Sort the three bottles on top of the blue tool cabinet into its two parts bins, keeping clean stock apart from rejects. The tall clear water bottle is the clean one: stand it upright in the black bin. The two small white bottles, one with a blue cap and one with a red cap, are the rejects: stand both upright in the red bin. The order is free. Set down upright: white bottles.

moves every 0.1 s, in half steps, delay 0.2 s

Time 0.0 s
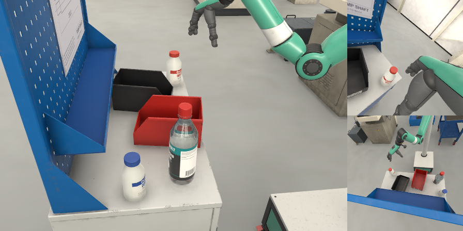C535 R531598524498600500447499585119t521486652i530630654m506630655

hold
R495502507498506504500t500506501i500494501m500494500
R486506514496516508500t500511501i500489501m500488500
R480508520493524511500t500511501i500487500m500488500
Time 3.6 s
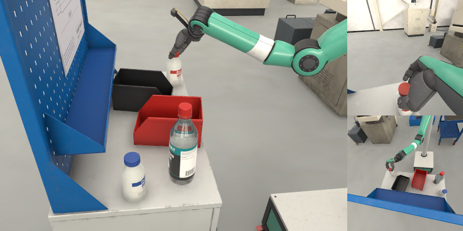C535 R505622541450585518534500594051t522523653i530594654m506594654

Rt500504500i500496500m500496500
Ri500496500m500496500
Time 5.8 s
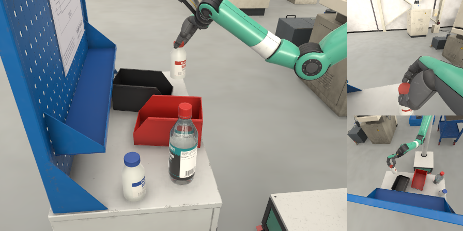C535 R510606532449585516529500596034t521529653i530584654m505583654

R519454411499484498500
R515456409500484500500
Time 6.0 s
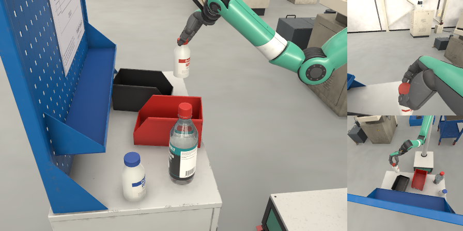C535 R513600523448584513524500597034t521529653i530584654m505583654

R508460407500484500500
R504464405499482498500
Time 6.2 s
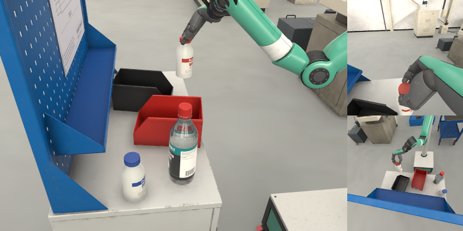C535 R515595512447585510518500598034t521529653i530584654m505583654

R500470403499482498500
R497474403500482500500
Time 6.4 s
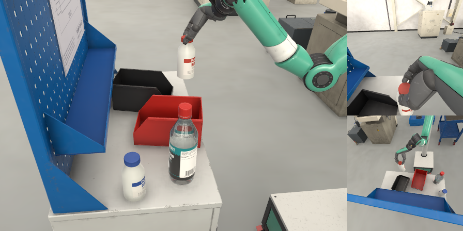C535 R516591502447585507512500599034t521529653i530584654m505583654

R496478401500484500500
R496482401499484498500
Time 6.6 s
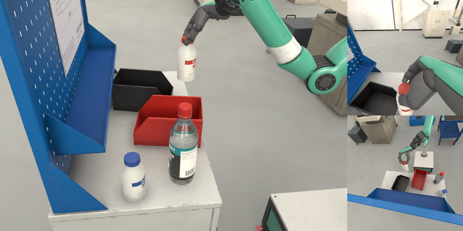C535 R515587488447585502503499600034t521529653i530584654m505583654

R495486400499484498500
R493490401500486500500
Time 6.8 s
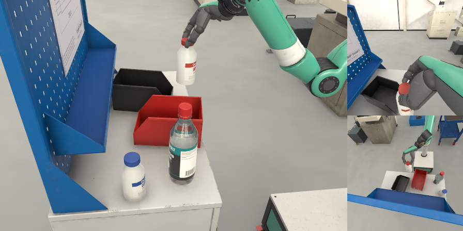C535 R515586479447585500499499600034t521529653i530584654m505583654

R494496405500488500500
R494498415497490500500
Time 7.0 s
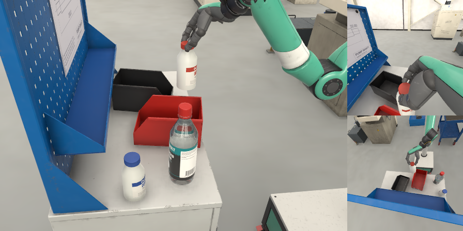C535 R514585465447585497492499600034t521529653i530584654m505583654

R495498435497494500500
R498498458500496500500
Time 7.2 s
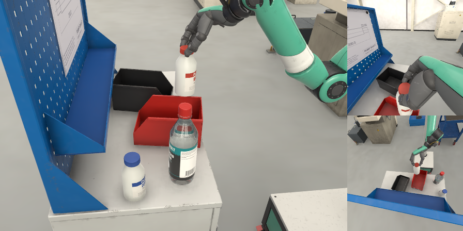C535 R514585458447585495489499599034t521529653i530584654m505583654

R500498480
hold
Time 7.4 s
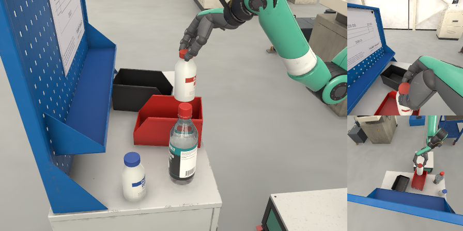C535 R513585451448585494488500599034t521529653i530584654m505583654

hold
hold
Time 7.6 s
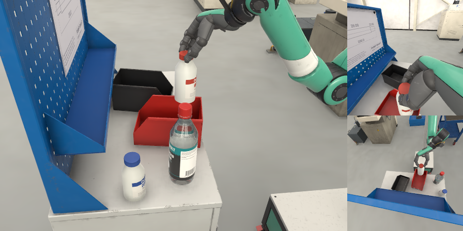C535 R513585449448585494487499599034t521529653i530584654m505583654

hold
hold
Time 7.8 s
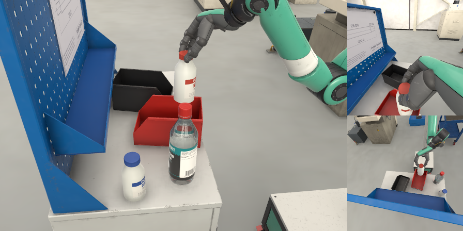C535 R513585450448585493487500599034t521529653i530584654m505583654

hold
hold
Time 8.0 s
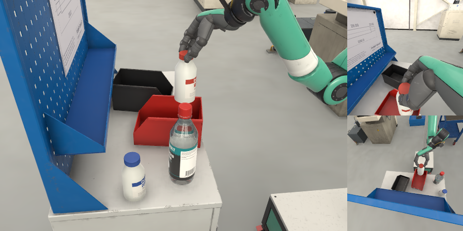C535 R513585450448585493487500599034t521529653i530584654m505583654

hold
hold
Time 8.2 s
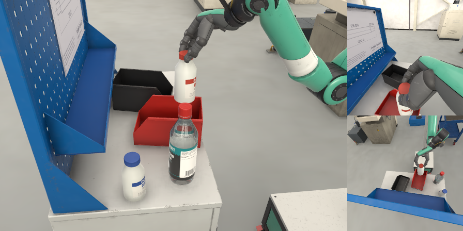C535 R513585450448585493487500599034t521529653i530584654m505583654

hold
hold
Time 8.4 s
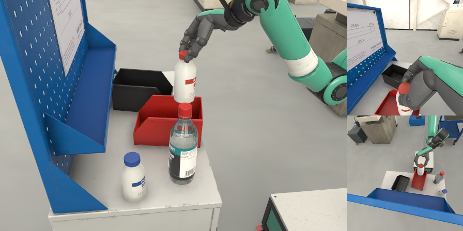C535 R513585450448585493487500599034t521529653i530584654m505583654

hold
hold
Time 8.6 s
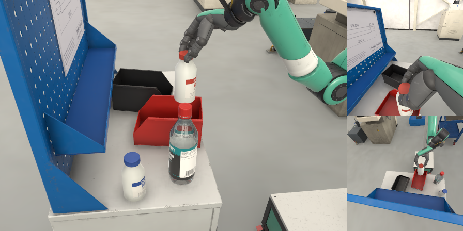C535 R513585450448585493487500599034t521529653i530584654m505583654

R500518500
R500542500
